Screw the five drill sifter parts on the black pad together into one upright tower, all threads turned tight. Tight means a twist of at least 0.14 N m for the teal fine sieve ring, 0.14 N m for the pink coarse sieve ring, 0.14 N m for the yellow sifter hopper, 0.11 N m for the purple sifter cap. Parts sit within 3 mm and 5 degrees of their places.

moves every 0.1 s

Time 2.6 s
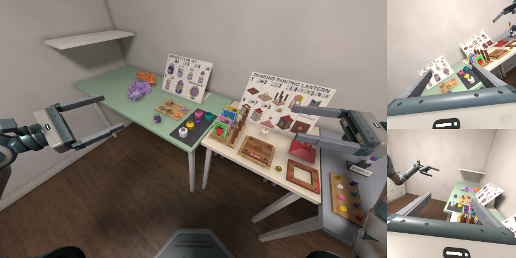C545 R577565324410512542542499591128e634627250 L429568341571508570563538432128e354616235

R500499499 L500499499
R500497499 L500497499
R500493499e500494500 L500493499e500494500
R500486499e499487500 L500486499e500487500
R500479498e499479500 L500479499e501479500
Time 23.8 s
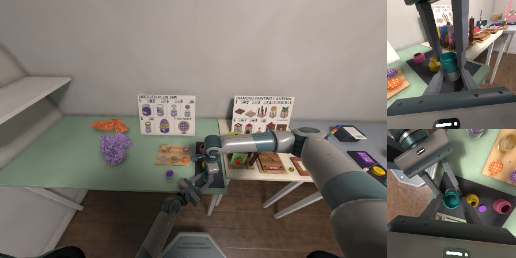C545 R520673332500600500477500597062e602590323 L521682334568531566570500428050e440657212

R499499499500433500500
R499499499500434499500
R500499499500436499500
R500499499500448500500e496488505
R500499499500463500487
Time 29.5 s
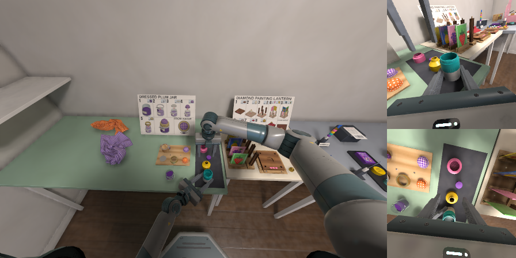C545 R518664360501600499600499509070e594594325 L521681334568531566570500428050e440657211

R497506549501445501500e480473518
R497507547501446501500e476474518
R497508544501451501500e475479515
R498509537501458500500
R499510524501472500500
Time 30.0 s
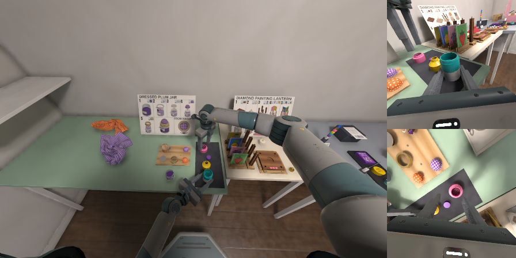C545 R517668380500600499565500576070e584583332 L521681334568531566570500428050e440657211

R499509512501485500500
hold
R500502500
hold
hold
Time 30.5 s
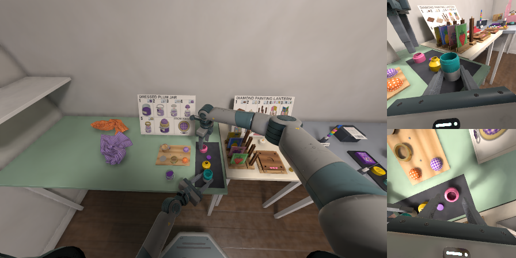C545 R517670383500600500555500584070e582584332 L521681334568531566570500428050e440657211

hold
R500508499
R500517499
R500527499
R500529499
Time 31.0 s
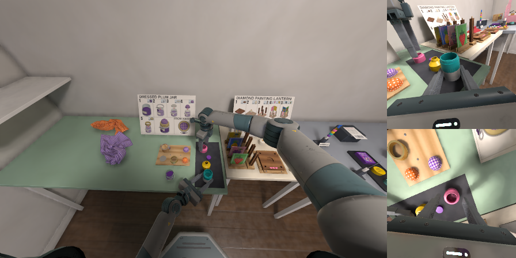C545 R517677383500600500555500584070e581587331 L521681334568531566570500428050e440657211

R500525499
R500518499
hold
R500503499
hold
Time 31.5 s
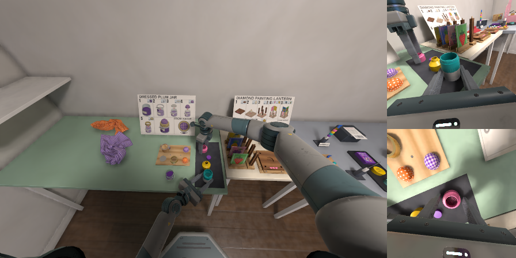C545 R517683383500600500555500584070e579591330 L521681334568531566570500428050e440657211

R500499499501500500480
hold
hold
R500499499500500500500
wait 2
R499494499500499500500
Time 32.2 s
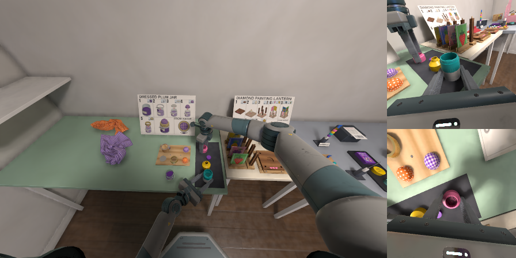C545 R517683383500600500555500584053e579591330 L521681334568531566570500428050e440657211

R499488497500496500500
R500481491500485500500
R501478483500472500500
R502478476500458500500
R502480470500448500500
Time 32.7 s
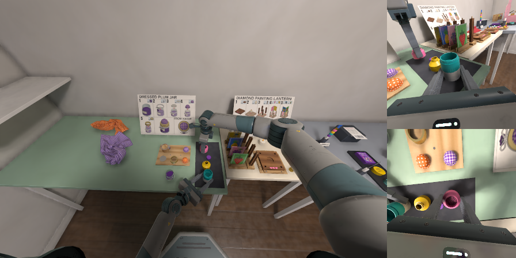C545 R517675377500600501521499598053e584586331 L521681334568531566570500428050e440657211

R502482466499442500500
R501483465499440499500
R501483465499439499500
R501483465499439499500
R502483465499439499500
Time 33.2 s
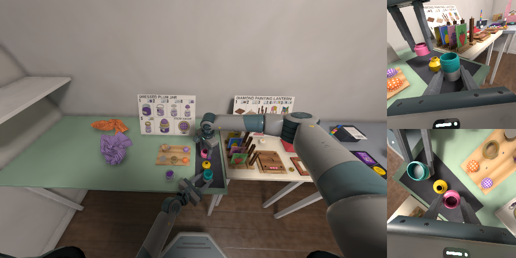C545 R518668363500600501436499576053e593579330 L521681334568531566570500428050e440657211

R501483466499439500500
R502484466499439500500
R501485466500439500500
R501489466500439499500
R501493467500440499500e503484502
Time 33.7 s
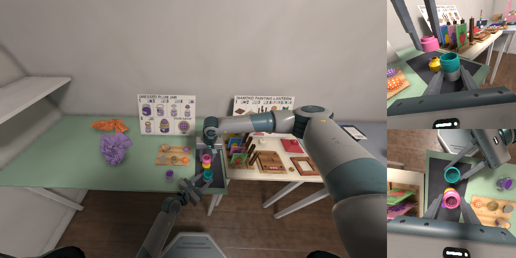C545 R518663349500600501400500495053e598572330 L521681334568531566570500428050e440657211

R502496468499440499500
R501498468499440499500
R501499468500440499500
R501500470500443499500
R501502475500453500500
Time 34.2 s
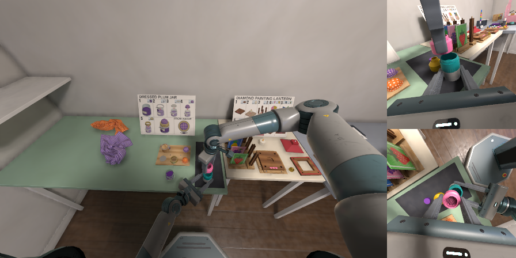C545 R519662335500600501441501419053e599567331 L521681334568531566570500428050e440657211

R500504482499466500500
R500506489499480500500
R500505495
R500504497
R500503499
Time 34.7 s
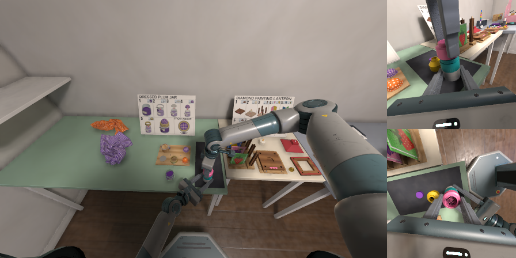C545 R519665332500600500462500407053e598567331 L521681334568531566570500428050e440657211

hold
hold
hold
R500501499
R500503499501500500500
R500505499
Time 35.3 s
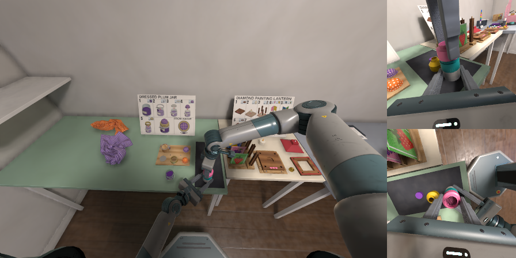C545 R520666332500600500462500407053e598568331 L521681334568531566570500428050e440657211

R500505500501503500500
R500503500500517500500
R500501500500534500500
R500501500500551500500
R500501499500562500500e505518494
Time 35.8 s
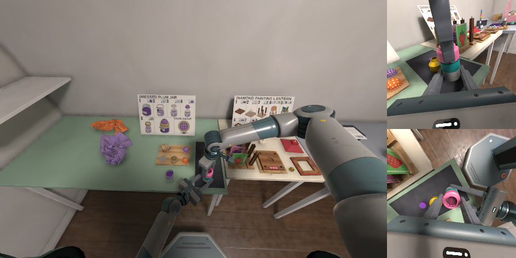C545 R520667332500600500428500431053e599571330 L521681334568531566570500428050e440657212

R500501499500568500500
R500501499500571500500
R500501499500572500500
R500501500500572501500
R500501500500571501500
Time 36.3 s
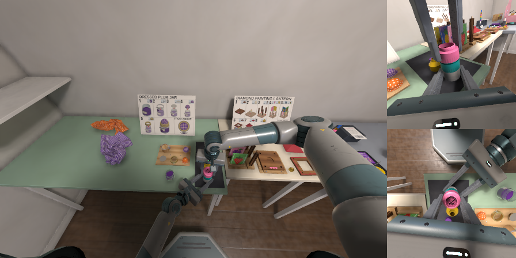C545 R520667332500600500404500529053e601580327 L521682334568531566570500428050e440657212

R500501500500571501500e504521491
R500501499500572500500
R500501499500572500500
R500501499500572501500
R500501499501571501500
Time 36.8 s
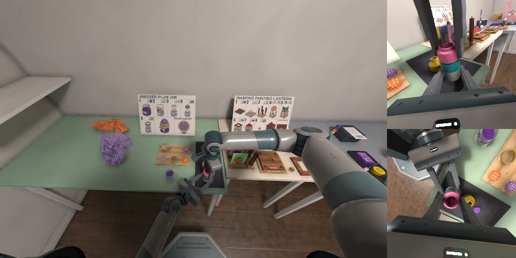C545 R520667332500600500479500598053e603590323 L521681334568531566570500428050e440657212

R500501499500571501500
R500501500500572500500
R500501500500572500500
R500501499500572500500
R500501499501572500500
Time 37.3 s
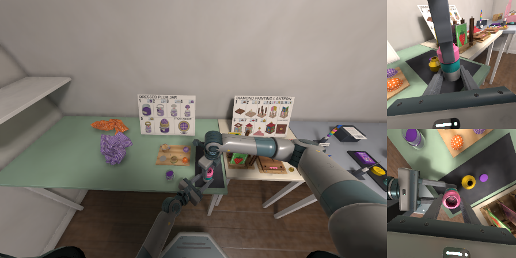C545 R520667332500600500576500565053e603601317 L521682334568531566570500428050e440657212

R500501499501572500500e497524487
R500500499500571500500
R500500500500571501500
R500500500500571501500
R500500499500572500500
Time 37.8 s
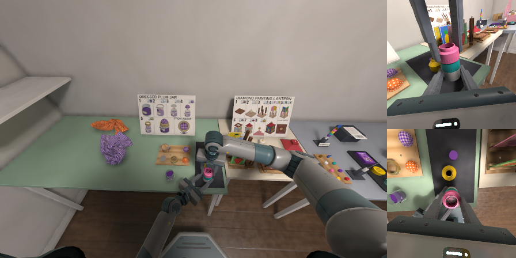C545 R520667332500600500594500465053e601611311 L521681334568531566570500428050e441657212

R500501499500572500500
R500501499500569500500
R500500499501556500500e496512491
R500500499501540500500e502497501
R500500500500522500500
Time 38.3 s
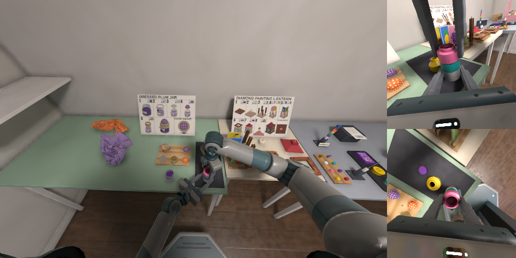C545 R520668332500600501536500407053e598619306 L521682334568531566570500428050e440657212

hold
hold
hold
hold
R500500499501500500510
hold
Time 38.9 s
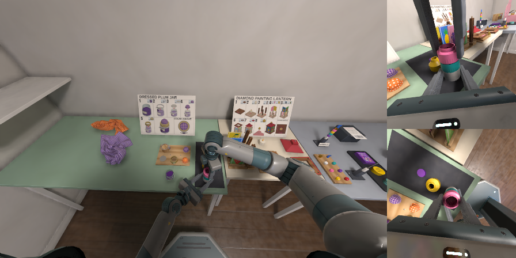C545 R520668332500600500531500405062e598618307 L521682334568531566570500428050e440657212

R500500499
hold
R499499499500491500500
R499498499500475500500e508477515
R499498499500457500500e511466522
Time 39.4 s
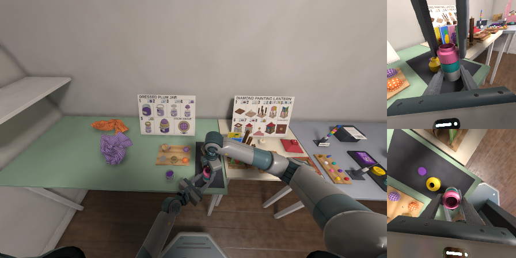C545 R519668332500600500541500409063e599616308 L521682334568531566570500428050e440657212

R499498500500442500500
R500499499500434500500
R500499499500431500500
R500499499500430500500
R499499499500430500500
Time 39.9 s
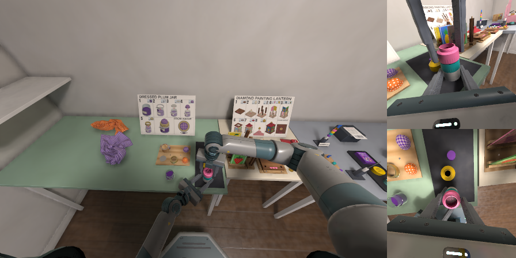C545 R519668332500600501598500481063e602603316 L521681334568531566570500428050e440657212

R499499499500429499500
R500498499500429499500e501473514
R500498499500429500500
R500499499500430500500
R500499499500430500500
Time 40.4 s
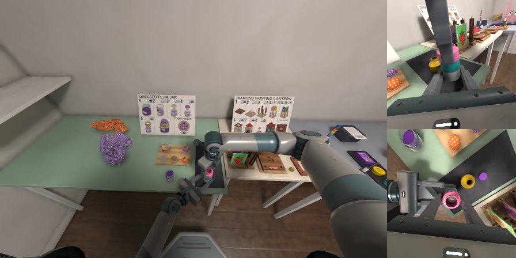C545 R520667332500600501564499577063e603592322 L521681334568531566570500428050e440657211

R499499499500430499500
R499499499500429499500
R499499499500429499500e496475511
R500499499499429500500
R500499499499429500500
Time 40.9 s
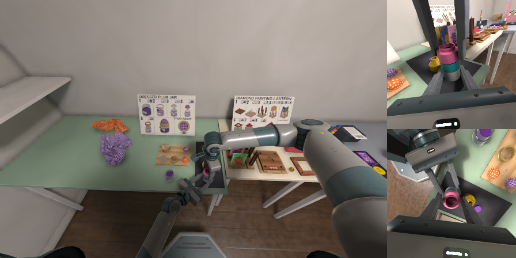C545 R520667332500600501464499593063e602582326 L521681334568531566570500428050e440657211

R500499499500430499500
R499499499500430499500
R499498499500438500500
R499499499500452500500e498492503
R500499499500470500487
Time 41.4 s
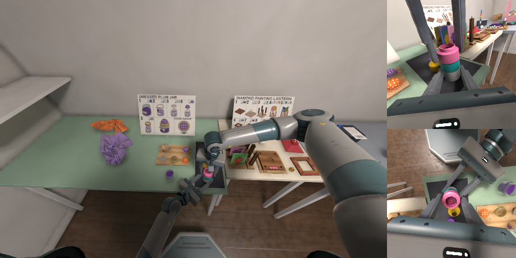C545 R520667332500600501403500523063e600575329 L521681334568531566570500428050e440657211

R500499499500485500500
hold
hold
R499499500500509500500
R499499500500524500500
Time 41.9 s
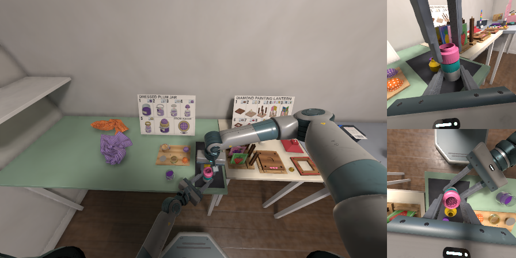C545 R520667332500600500401500512053e600575329 L521681334568531566570500429050e440657211

R500499499500541500500
R500499499500554500500
R500499499500562500500
R500499499500566500500
R500499499500567500500
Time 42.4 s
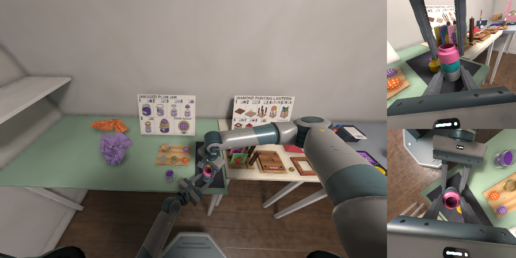C545 R519667332500600500438500578053e602582326 L521681334568531566570500428050e440657211

R500500499500568501500e503519491
R500500499500568501500
R500499499500568500500
R500499499500567500500
R500499499500567500500
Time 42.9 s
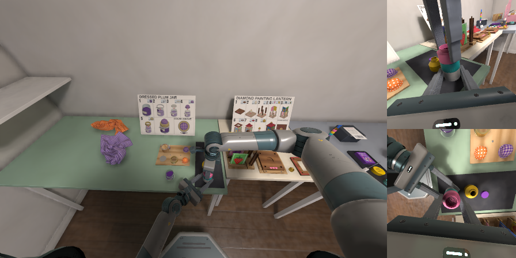C545 R519668332500600500534499594053e603591322 L521682334568531566570500428050e440657211

R500499499500567501500
R500499499500567501500
R500499499500567501500
R499499499500567500500e498521490
R499499499500568500500
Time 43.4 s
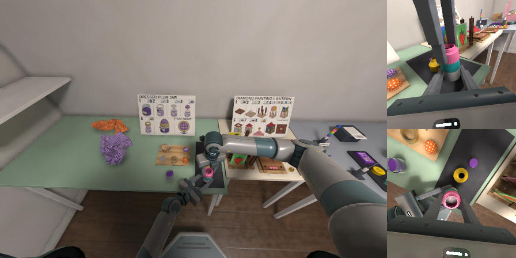C545 R520668332500600501598500521053e603602317 L521682334568531566570500428050e440657211

R499499499500568500500
R499499499500564501500
R500499499500556501500
R500499499500550501500
R499499499500547500500
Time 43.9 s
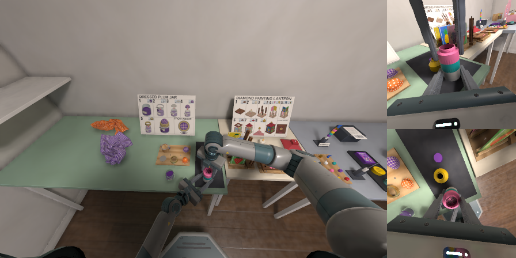C545 R520668332500600500576500435053e601611311 L521681334568531566570500428050e440657212

R499500499500547500500
R499499499500547500500
R499500499501539501506e496513491
R499500499501524501500
hold
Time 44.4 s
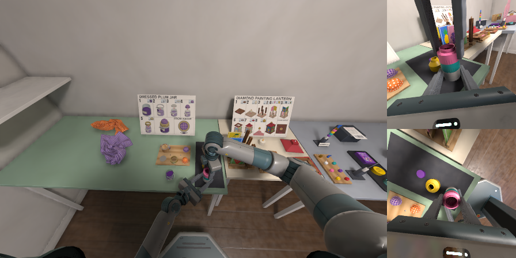C545 R520668332500600501527501404053e599617307 L521681334569531566569500428050e439657212

R499500500500504500500
hold
hold
hold
hold
R500499499500501500518
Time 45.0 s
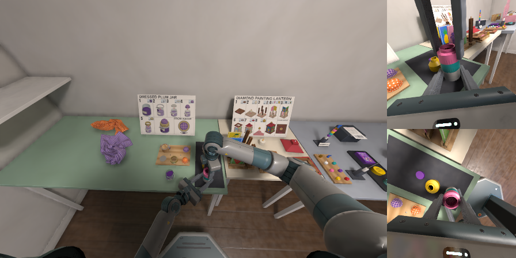C545 R520668332500600500525500403053e598617308 L521681334569531565569500427050e439657213

hold
hold
hold
R499496499500496500500
R499491499500488500500
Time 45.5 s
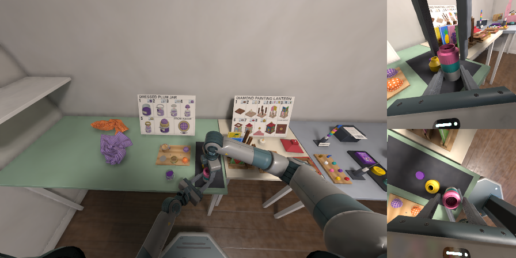C545 R520668332500600500525500403071e599617308 L521681334568531566570500429050e440657211

R499482500501475500500e506474517
R499472501501460500500e511453529
R499469507500450500500e511440535
R500474517500444499500e506445531
R500483529499443499500
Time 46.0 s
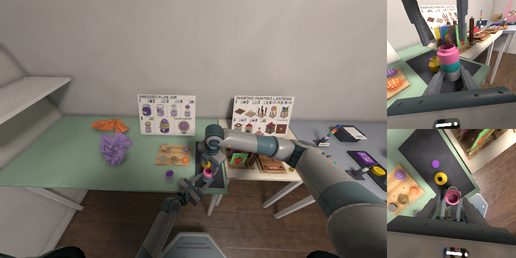C545 R519658335500600501574500433071e602600318 L521682334568531566570500428050e440657212

R499491539499443500500
R498502541499443500500
R499514535500443500500
R499526523501446500497
R500534513501453500497
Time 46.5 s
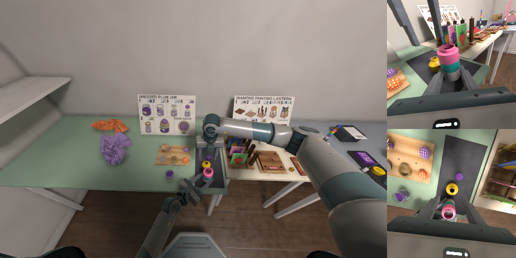C545 R519661350501600500599499512071e599590324 L521681334568531566570500428050e440657211

R500532505501466501497
R500524501501480501497
R500513499501491500497
R499506499
R499502499500500500500
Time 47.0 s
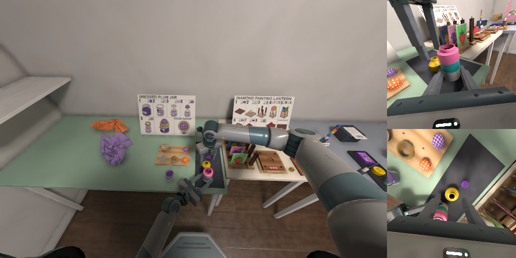C545 R519670351500600501591499542068e598593323 L521681334568531566570500428050e440657211

hold
hold
hold
hold
R500508499
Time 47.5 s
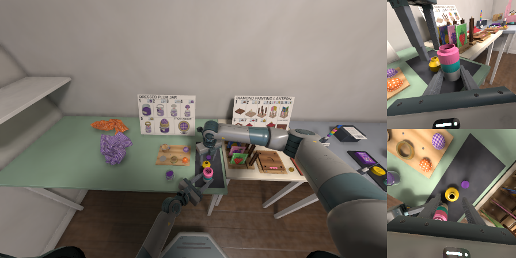C545 R519671351500600500591500542068e598593323 L521681334568531566570500428050e440657211

R500517500
R500526500
R500529501
R500525500
R500518500
